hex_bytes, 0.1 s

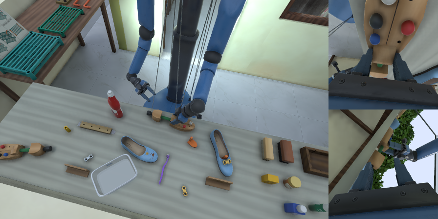R -44 952 655, 65 0 -76, 58 -64 49, 50. L 105 926 480, -43 89 13, -30 0 -95, 48. Base. Camera 980, 4 86 51, 100 -5 0

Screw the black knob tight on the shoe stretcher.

80080080080080080079080080080080080080098D800800800
